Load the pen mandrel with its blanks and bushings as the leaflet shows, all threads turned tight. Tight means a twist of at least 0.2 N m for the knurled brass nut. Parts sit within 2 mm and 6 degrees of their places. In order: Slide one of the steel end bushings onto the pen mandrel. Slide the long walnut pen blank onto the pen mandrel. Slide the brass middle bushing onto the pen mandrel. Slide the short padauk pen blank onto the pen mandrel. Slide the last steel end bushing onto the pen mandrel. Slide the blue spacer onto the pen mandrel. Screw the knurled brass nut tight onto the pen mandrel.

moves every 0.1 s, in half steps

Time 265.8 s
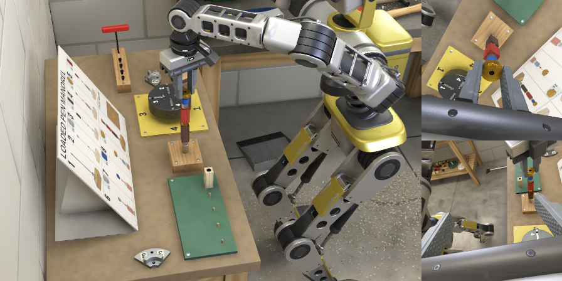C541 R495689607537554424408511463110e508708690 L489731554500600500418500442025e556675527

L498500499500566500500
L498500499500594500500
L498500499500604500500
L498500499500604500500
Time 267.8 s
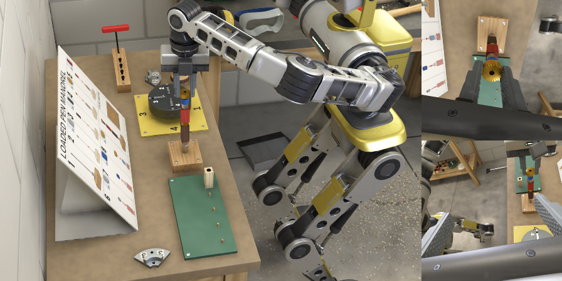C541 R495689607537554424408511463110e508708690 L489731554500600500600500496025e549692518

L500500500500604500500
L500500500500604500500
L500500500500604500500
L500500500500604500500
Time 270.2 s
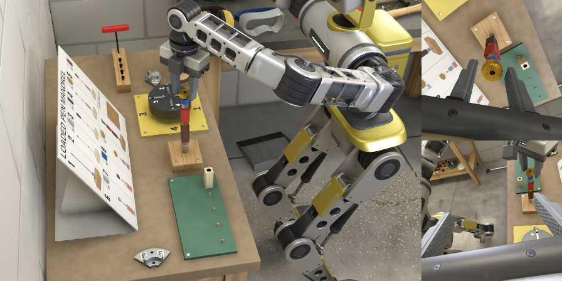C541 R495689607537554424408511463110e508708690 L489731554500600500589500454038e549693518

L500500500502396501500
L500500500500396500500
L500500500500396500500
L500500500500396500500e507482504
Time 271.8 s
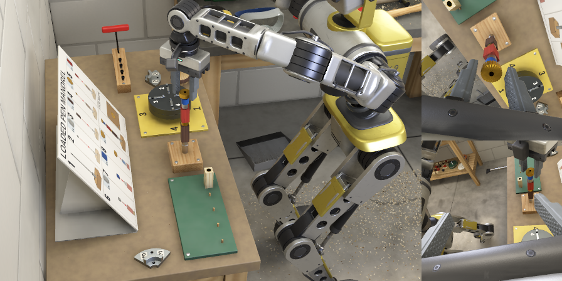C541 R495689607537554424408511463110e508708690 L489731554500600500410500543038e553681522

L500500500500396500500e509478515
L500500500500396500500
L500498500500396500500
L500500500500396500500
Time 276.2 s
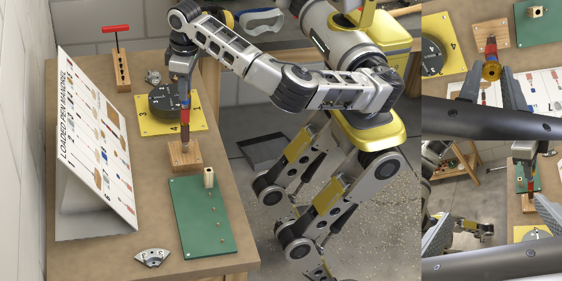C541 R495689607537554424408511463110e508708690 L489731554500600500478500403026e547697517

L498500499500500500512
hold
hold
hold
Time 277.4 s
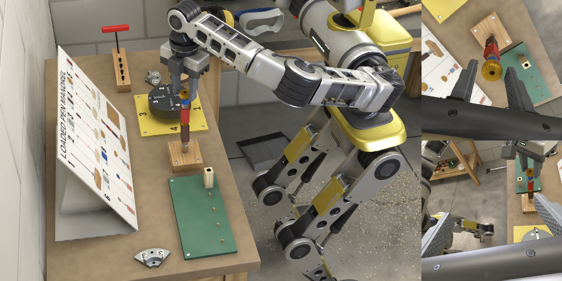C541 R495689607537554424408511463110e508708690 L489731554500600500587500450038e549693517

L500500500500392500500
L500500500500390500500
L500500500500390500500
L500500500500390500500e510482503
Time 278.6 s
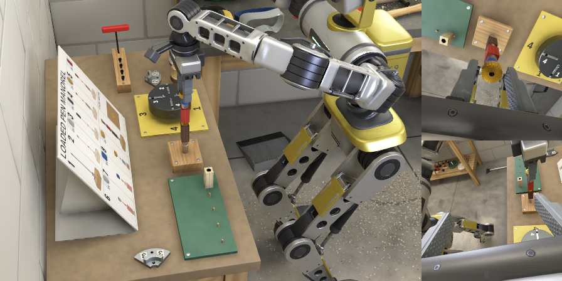C541 R495689607537554424408511463110e508708690 L489731554500600500470500595038e552685520

L500498500500392500500
L500500500500392500500
L500500500500390500500
L500500500500390500500
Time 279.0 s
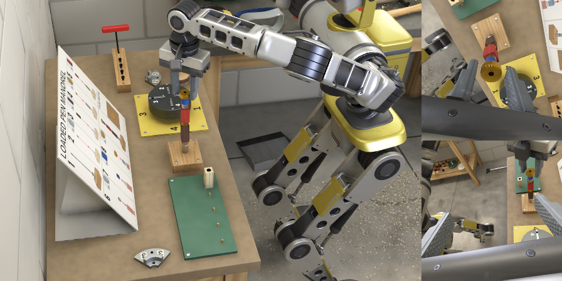C541 R495689607537554424408511463110e508708690 L489731554500600500405500532038e553681522

L500500500500400500500e509480515
L500500500500438500500
L500500500500478500500
L500500500
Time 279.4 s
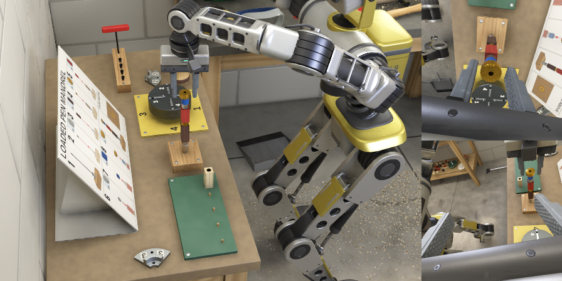C541 R495689607537554424408511463110e508708690 L489731554500600500400500495038e555679524

L500500500500500500462
hold
hold
hold
L499500502500508500500
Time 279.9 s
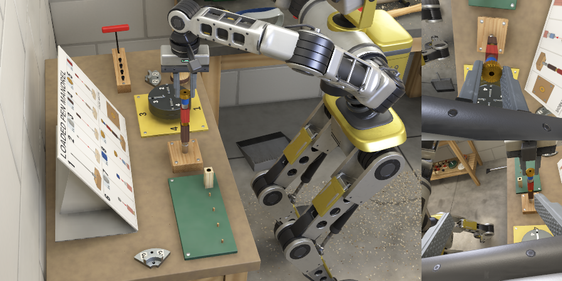C541 R495689607537554424408511463110e508708690 L489731554500600500400500494025e555679524

L499500502500546500500
L500500500500586500500
L500500500500602500500
L500500500500606500500
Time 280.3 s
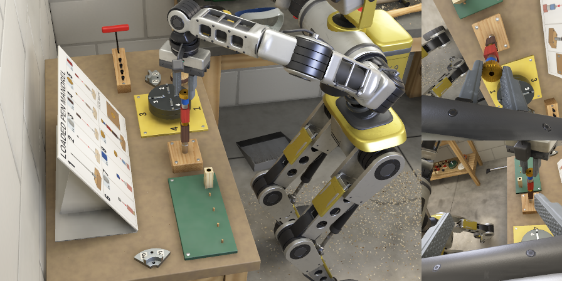C541 R495689607537554424408511463110e508708690 L489731554500600500411500546025e553681522

L500500500500606500500
L500500500500606500500
L500500500500606500500
L500500500500606500500e495510493
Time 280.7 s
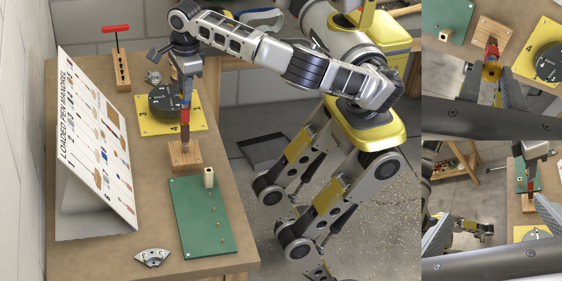C541 R495689607537554424408511463110e508708690 L489731554500600500463500593025e552685520

L500500500500606500500
L500500500500606500500
L500500500500604500500
L500500500500604500500
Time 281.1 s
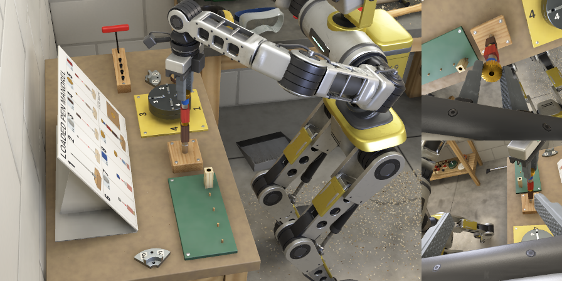C541 R495689607537554424408511463110e508708690 L489731554500600500550500587025e551688518

L498500499500606500500
L498500499500606500500
L498500499500606500500e497506500
L498500499500606500500
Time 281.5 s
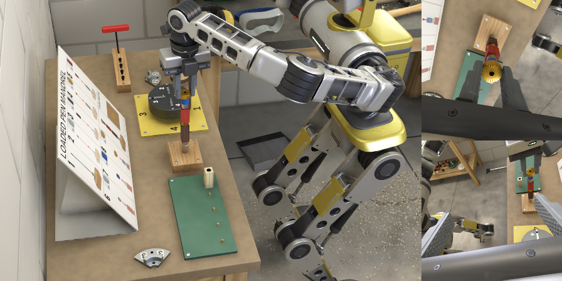C541 R495689607537554424408511463110e508708690 L489731554500600500594500534025e550691518

L498500499500606500500
L498500499500606500500
L498500499500606500500
L498500499500598500500
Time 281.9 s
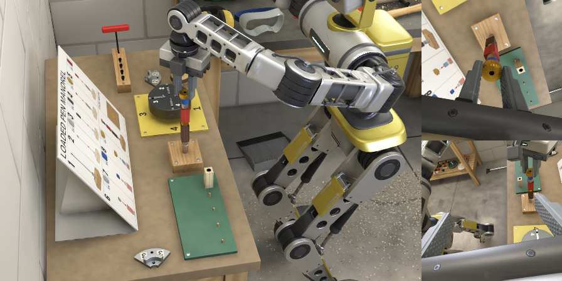C541 R495689607537554424408511463110e508708690 L489731554500600500585500448026e549694517

L500500500500564500500
hold
hold
hold
hold
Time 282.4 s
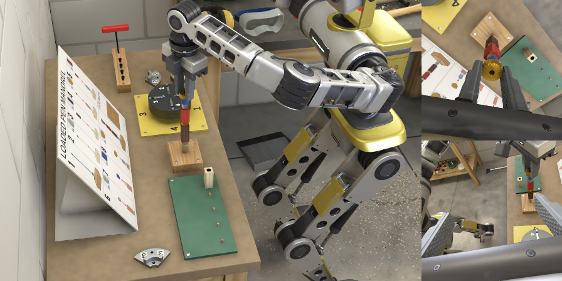C541 R495689607537554424408511463110e508708690 L489731554500600500568500427026e548695517

L500500500500546500500
L500500500500590500500
L500500500500604500500e498504499
L500500500500596500500
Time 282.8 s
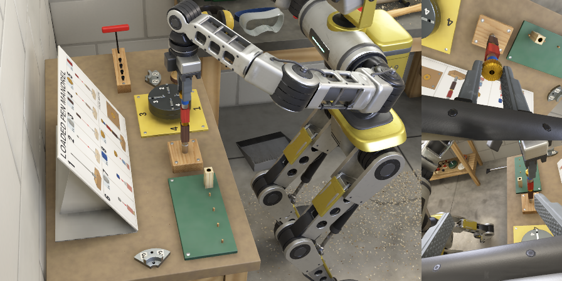C541 R495689607537554424408511463110e508708690 L489731554500600500523500403027e548696517

L500500500500562500500
L501500498500524500500
hold
hold
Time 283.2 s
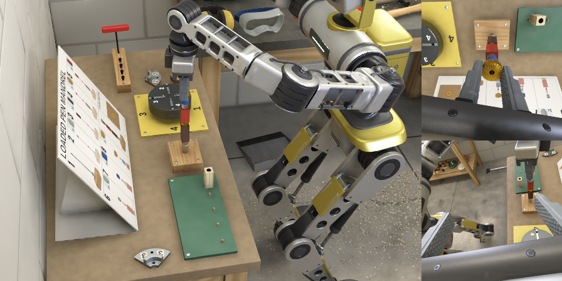C541 R494689607537554424408511463110e508708690 L489731554500600500495500400025e548696517

L501500498500500500520
hold
L500500500
hold
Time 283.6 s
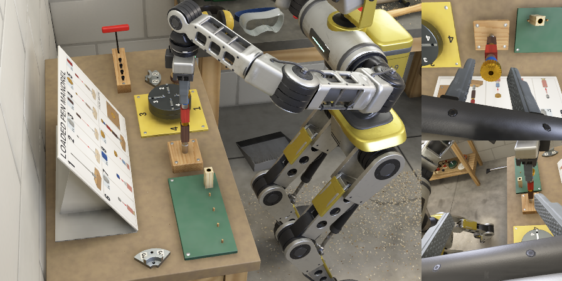C541 R495689607537554424408511463110e508708690 L489731554500600500495500400045e548696517

L499498502500500500508
L500484500
L503468500500500500522
L515448504
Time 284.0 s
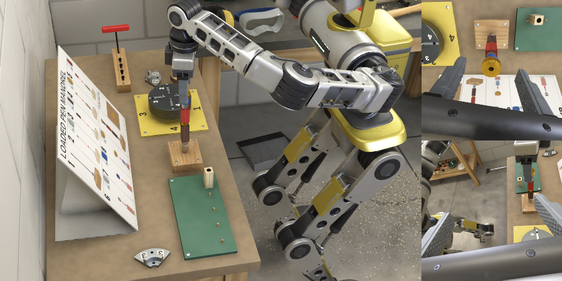C541 R495689607537554424408511463110e508708690 L489728554500600500495500400075e548695518

L531436507500500500516e523450506
L554444510e543438491
L575460513500500500513e547454474
L579470513e545468470
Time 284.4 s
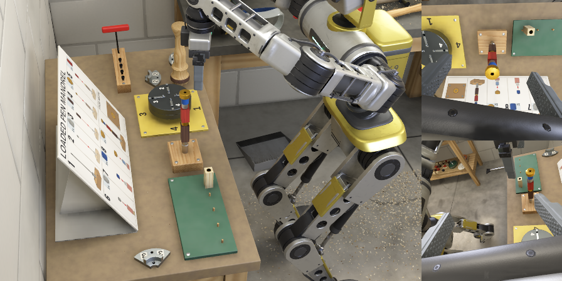C541 R495689607537554424408511463110e508708690 L500716556500600500495500400104e556684516

L574474514500500500506e546466476
L557480513e535474485
L538486508e520486491
L516494503
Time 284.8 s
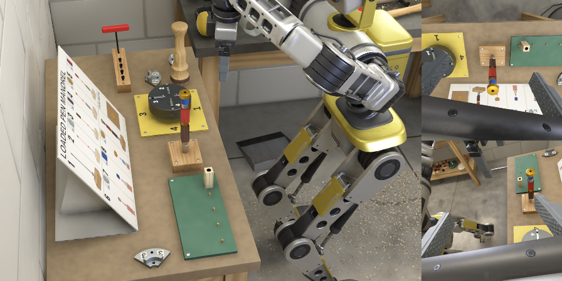C541 R495689607537554424408511463110e508708690 L513711559499600500495500400110e563679512

hold
hold
L500502500
hold
hold
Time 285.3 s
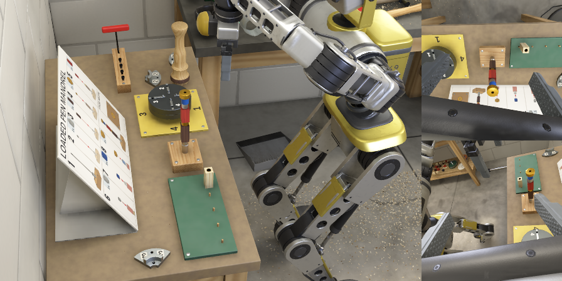C541 R495689607537554424408511463110e508708690 L513711559500600500495500400110e563679512

hold
hold
hold
hold
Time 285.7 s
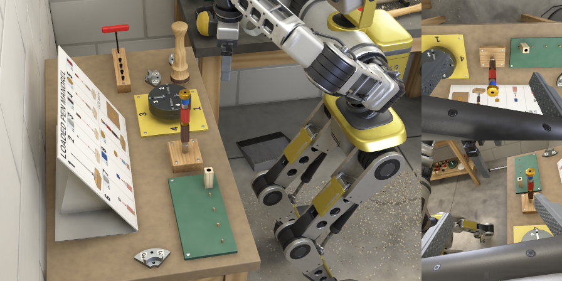C541 R495689607537554424408511463110e508708690 L513711559500600500495500400110e563679512

hold
hold
hold
hold
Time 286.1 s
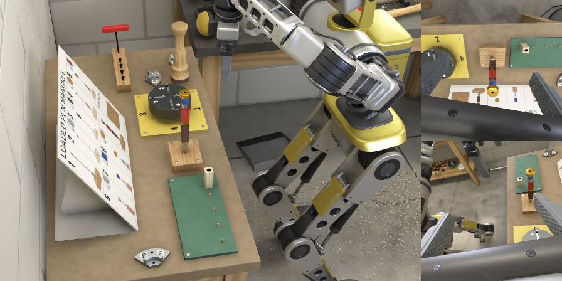C541 R495689607537554424408511463110e508708690 L513711559500600500495500400110e563679512

done
